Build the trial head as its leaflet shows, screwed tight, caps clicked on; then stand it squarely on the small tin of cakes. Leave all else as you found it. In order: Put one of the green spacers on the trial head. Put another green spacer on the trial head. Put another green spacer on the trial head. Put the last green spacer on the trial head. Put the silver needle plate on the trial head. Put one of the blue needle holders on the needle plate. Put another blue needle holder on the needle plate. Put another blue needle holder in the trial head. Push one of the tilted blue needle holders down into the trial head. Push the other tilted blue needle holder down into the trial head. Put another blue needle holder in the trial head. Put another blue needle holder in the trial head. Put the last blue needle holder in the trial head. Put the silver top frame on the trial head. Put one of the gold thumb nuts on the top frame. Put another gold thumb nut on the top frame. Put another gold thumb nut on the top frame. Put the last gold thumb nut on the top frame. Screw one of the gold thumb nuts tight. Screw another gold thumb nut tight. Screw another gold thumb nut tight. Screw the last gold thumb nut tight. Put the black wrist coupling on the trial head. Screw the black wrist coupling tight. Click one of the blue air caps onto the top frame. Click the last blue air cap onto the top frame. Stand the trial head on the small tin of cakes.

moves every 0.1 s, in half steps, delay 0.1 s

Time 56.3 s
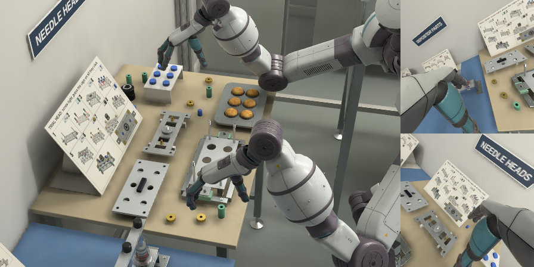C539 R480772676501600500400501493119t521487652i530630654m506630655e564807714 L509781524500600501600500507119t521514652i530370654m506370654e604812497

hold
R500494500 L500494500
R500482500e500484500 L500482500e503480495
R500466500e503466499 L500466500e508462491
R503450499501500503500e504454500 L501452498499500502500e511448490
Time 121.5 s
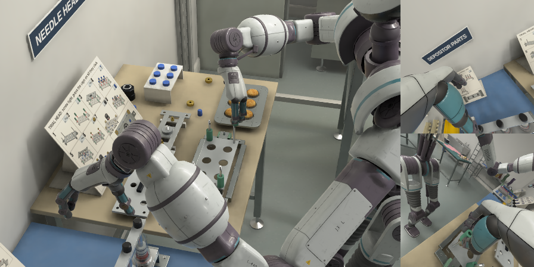C539 R525794631500600500512500401011t521542652i533573654m508574654e605763721 L438745482500600500600500495119t521514652i530370654m506370654e540766442

hold
Rt500506499i500497499m500497499
hold
R500502500
R500504500
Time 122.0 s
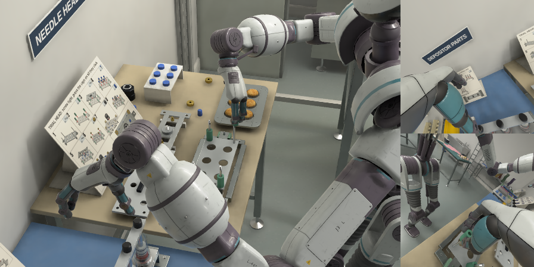C539 R525794631500600500512500401011t521542653i534573654m508574654e605763721 L438745482500600500600500495119t521514652i530370654m506370654e540766442

R500506500
Rt500507498i499496499m500496499
R499502502t500509498
R497500501t500509497i499495498m500495498
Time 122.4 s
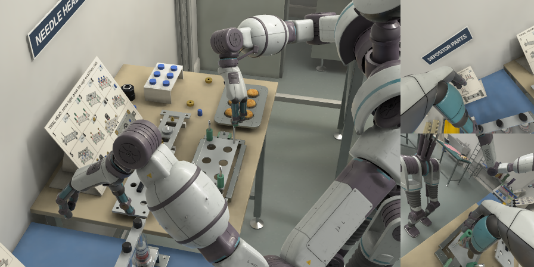C539 R526795631500600500512500401011t521542653i534573654m509574654e605763721 L438745482500600500600500495119t521514652i530370654m506370654e540766442

R498500499
hold
R499498502t500507498i499497499m500497499
R501496503t500506499
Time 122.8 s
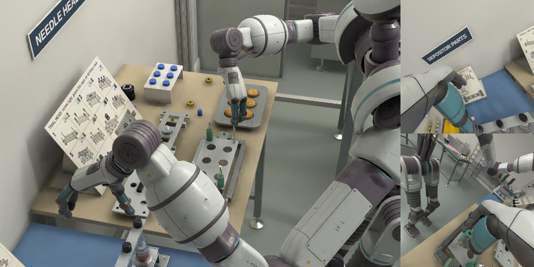C539 R525795631500600500512500401011t521542653i534572654m509574654e605763721 L438745482500600500600500495119t521514652i530370654m506370654e540766442

R503500502
R502504501
R500504500
R500504500
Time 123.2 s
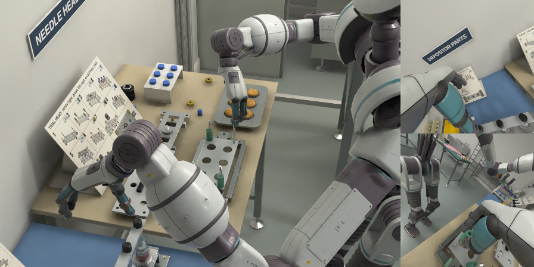C539 R526794631500600500512500401011t521542653i533572654m509574654e606762721 L438745482500600500600500495119t521514652i530370654m506370654e540766442

R498504499t501508497
Rt501509497i499496499m500496498
R500502500t501510497m500495498
R501500498i499495499
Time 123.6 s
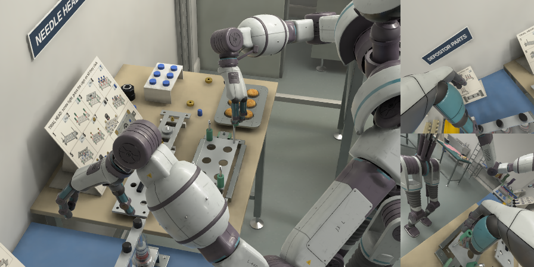C539 R526795631500600500512500401011t521542652i533573654m509574654e606763721 L438745482500600500600500495119t521514652i530370654m506370654e540766442

hold
R500498500t500507498i499496499m500497499
R499496497t500506499i499497499
R499500497
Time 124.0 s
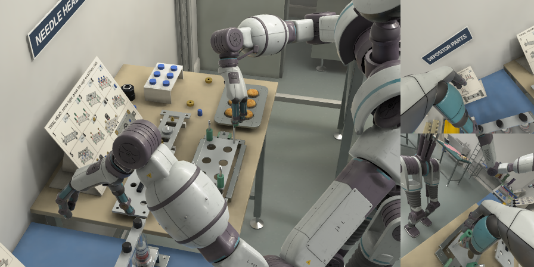C539 R526794631500600500512500401011t521542652i533573654m509574654e606762721 L438745482500600500600500495119t521514652i530370654m506370654e540766442

R499504497
R500504500
R500504500
R499504502
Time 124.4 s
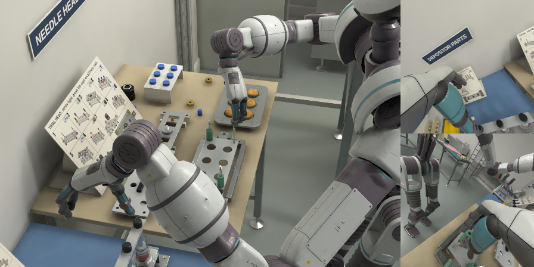C539 R526794631500600500512500401011t521542653i533573654m509574654e605763721 L438745482500600500600500495119t521514652i530370654m506370654e540766442

R501504503t501508498i500496499
R499502502t501509497i499495498m500496498
R496500500m500495498
hold
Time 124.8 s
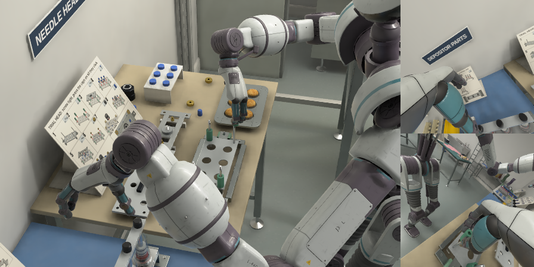C539 R526795631500600500512500401011t521542653i534573655m509574654e605763721 L438745482500600500600500495119t521514652i530370654m506370654e540766442

R497498501t500507498i499496499m500497499
R498498503t500506498i500497499
hold
R502502501
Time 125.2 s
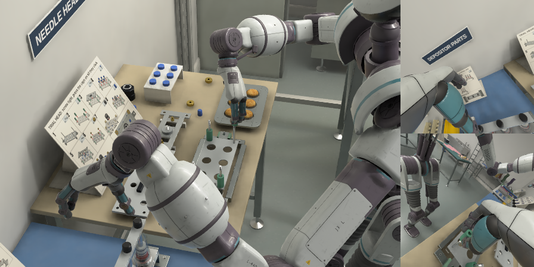C539 R525794631500600500512500401011t521542653i533573654m509574654e605763721 L438745482500600500600500495119t521514652i530370654m506370654e540766442

R501504498
R500504500
R500504500
R500504500
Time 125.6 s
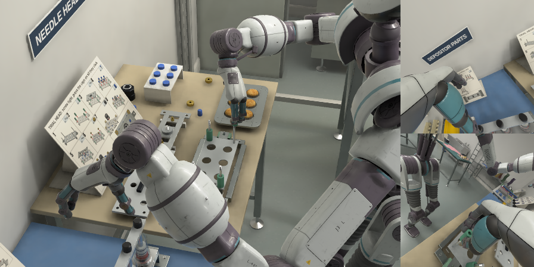C539 R525795631500600500512500401011t521542652i534573654m509574654e605763721 L438745482500600500600500495119t521514652i530370654m506370654e540766442

R501504498
hold
R500502500
R500504500
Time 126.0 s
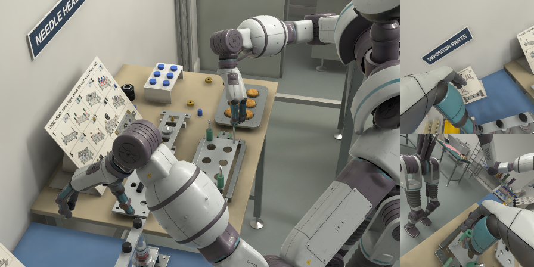C539 R525796631500600500512500401011t521542652i534573654m509574654e605763721 L438745482500600500600500495119t521514652i530370654m506370654e540766442

hold
R500504500
R500504500
R500504500
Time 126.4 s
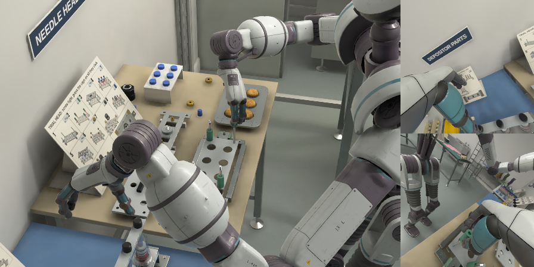C539 R525796631500600500512500401011t521542652i534573654m509574654e605763721 L438745482500600500600500495119t521514652i530370654m506370654e540766442

R500504500
hold
R500504500
hold
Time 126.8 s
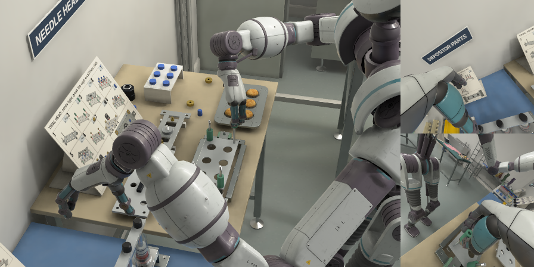C539 R525797631500600500512500401011t521542652i534573654m509574654e606764721 L438745482500600500600500495119t521514652i530370654m506370654e540766442

R501504498
R501504498
R500504500
R500504500
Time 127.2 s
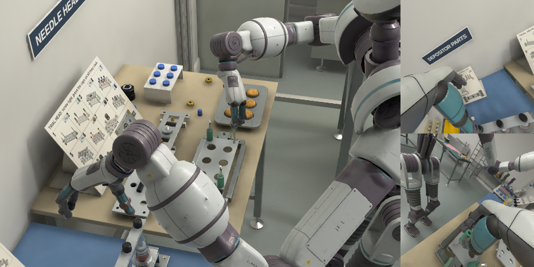C539 R525798631500600500512500401011t521542652i534573654m509574654e606764720 L438745482500600500600500495119t521514652i530370654m506370654e540766442

R500504500502500501500t501506499i499497499
hold
R500502500
R500504500
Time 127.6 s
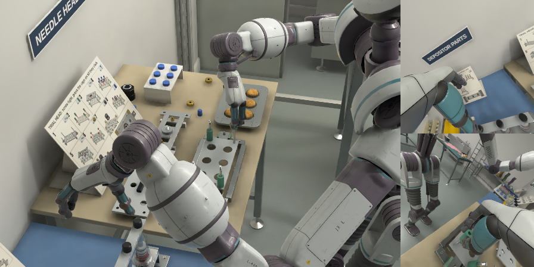C539 R525799631499600501512501401012t521541653i534573654m509574654e606764720 L438745482500600500600500495119t521514652i530370654m506370654e540766442

hold
R501504498
hold
R500504500
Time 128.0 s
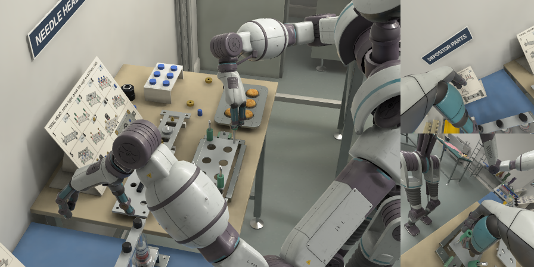C539 R525799631499600501512501401012t521541653i534572654m509574654e606764720 L438745482500600500600500495119t521514652i530370654m506370654e540766442

Rt502509498i499496499m500497499
R500504500t501507498i499497499
hold
R500504500
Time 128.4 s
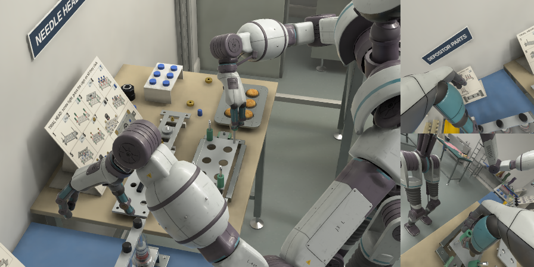C539 R525800631499600501512501401011t521542653i533573654m509574654e606764720 L438745482500600500600500495119t521514652i530370654m506370654e540766442

hold
R501504498
hold
R500504500
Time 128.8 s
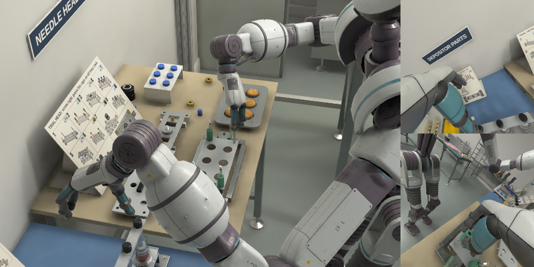C539 R525801631499600501512501401011t521541653i533573654m509574654e606764720 L438745482500600500600500495119t521514652i530370654m506370654e540766442

Rm500498499
R500504500
hold
R500504500
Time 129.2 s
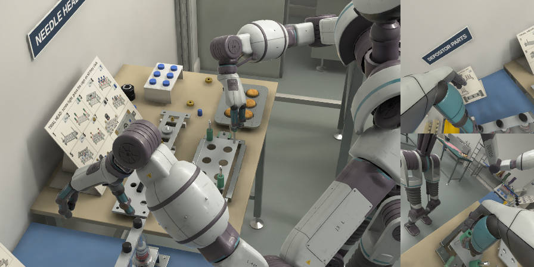C539 R525801631499600501512501401012t521541653i533572654m509574654e606765720 L438745482500600500600500495119t521514652i530370654m506370654e540766442

R500504500
hold
R500502500
R500504500
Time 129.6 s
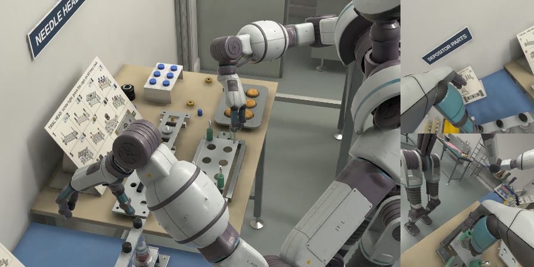C539 R525802631499600501512501401012t521541653i533572654m509574654e607765720 L438745482500600500600500495119t521514652i530370654m506370654e540766442

R500504500
R500504500
R500504500
R500504500
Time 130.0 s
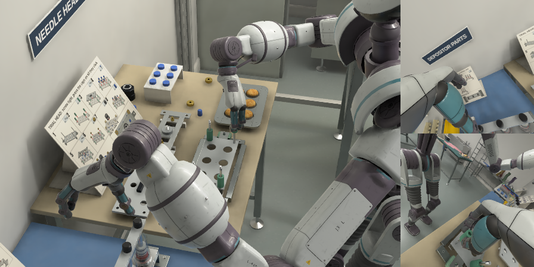C539 R525803631499600501512501401012t521541653i533572654m509574654e607765720 L438745482500600500600500495119t521514652i530370654m506370654e540766442

hold
R500504500
hold
R500504500
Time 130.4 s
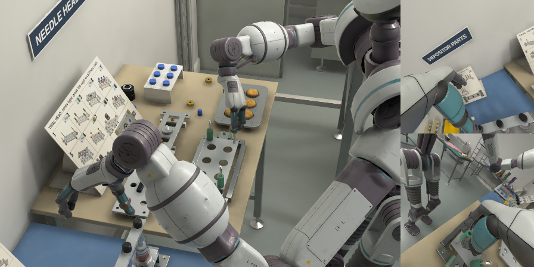C539 R525803631499600501512501401012t521541653i533572654m509574654e607765720 L438745482500600500600500495119t521514652i530370654m506370654e540766442

R500504500
hold
R500502500
R500504500
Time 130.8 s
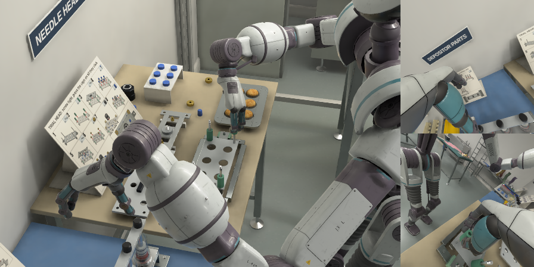C539 R525804631499600501512501401012t521541653i533572654m509574654e607766720 L438745482500600500600500495119t521514652i530370654m506370654e540766442

hold
R500504500
R500504500
hold
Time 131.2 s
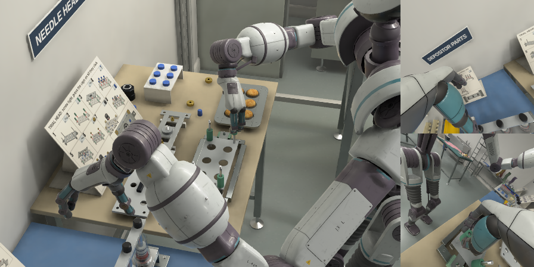C539 R525805631499600501512501401012t521541653i533573654m509574654e607766720 L438745482500600500600500495119t521514652i530370654m506370654e540766442

R500502500
R500504500
R500504500
R500504500
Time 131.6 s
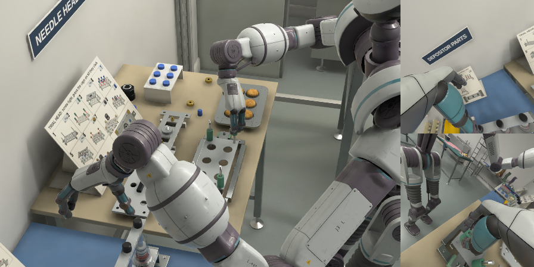C539 R525806631499600501512501401012t521541653i533573654m509574654e607766719 L438745482500600500600500495119t521514652i530370654m506370654e540766442

R500504500
R500504500
R500504500
hold
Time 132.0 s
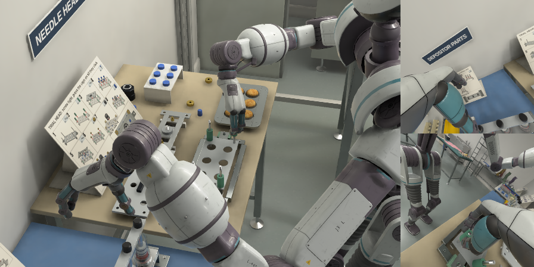C539 R525807631499600501512501401012t521541653i533573654m509574654e608766719 L438745482500600500600500495119t521514652i530370654m506370654e540766442

R500504500
R500504500
R500504500
R500504500498500499500
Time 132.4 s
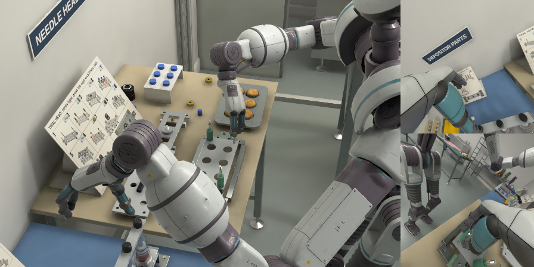C539 R525807631499600501512501401012t521541653i533573654m509574654e608766719 L438745482500600500600500495119t521514652i530370654m506370654e540766442

hold
R500504500
hold
R501504498
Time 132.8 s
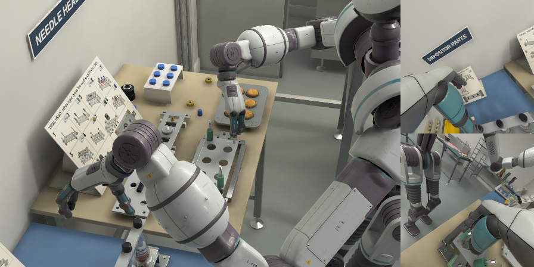C539 R525808631500600500512500401012t521541653i533573654m509574654e608767719 L438745482500600500600500495119t521514652i530370654m506370654e540766442

R500504500
hold
hold
hold
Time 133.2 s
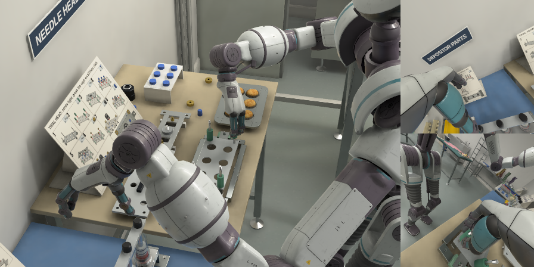C539 R525809631500600500512500401012t521541653i533573654m509574654e608767719 L438745482500600500600500495119t521514652i530370654m506370654e540766442

R500514500
R500528500t499507498
R500530500
R500524500t500505499i500498500m500498500
